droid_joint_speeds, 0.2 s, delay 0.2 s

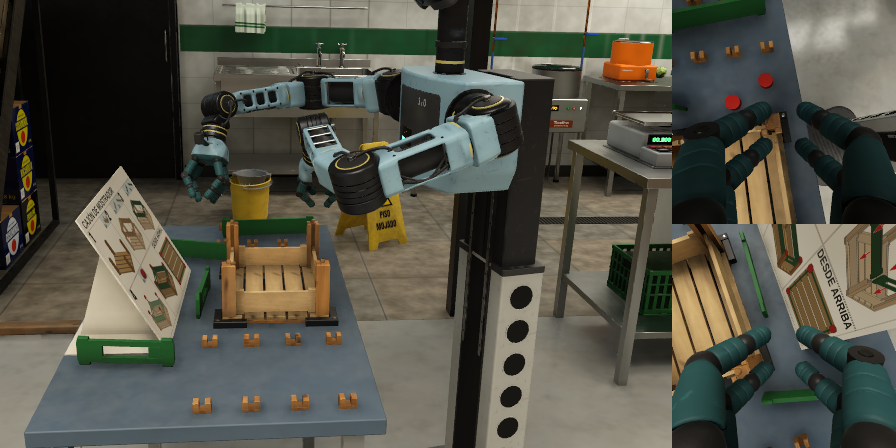R joints 78 65 -81 97 -80 62 -122, 543 -250 200, 26 43 -87, 86 -52 0, 20, tips 19 -18 131, 19 18 131, -19 18 131, -19 -18 131. L joints 70 6 -83 105 -97 66 -107, 279 -183 198, -23 -52 -82, -93 37 2, 20, tips 19 18 131, 19 -18 131, -19 -18 131, -19 18 131. Torso joints 762. Base. Camera 764 1428 665, -30 -91 -30, -95 30 2

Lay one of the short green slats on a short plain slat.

[0.00, -0.01, 0.00, 0.00, -0.01, 0.00, 0.02, 0.82, 0.000, 0.000, 0.000, 0.000, 0.000, 0.000, 0.000, 0.000, 0.000, 0.000, 0.000, 0.000, 0.00, 0.02, 0.00, 0.02, 0.00, 0.00, 0.00, 0.82, 0.000, 0.000, 0.000, 0.000, 0.000, 0.000, 0.000, 0.000, 0.000, 0.000, 0.000, 0.000, 0.000, -0.017, -0.067, -0.38]
